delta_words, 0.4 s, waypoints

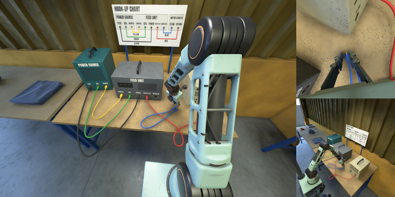R 227 603 518, 32 92 23, 60 -1 -80, 23. Base. Camera 662, 0 72 69, 100 0 0

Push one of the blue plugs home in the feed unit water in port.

R right 10 down 21 away 8 tipaway 1 cw 3 tipright 1
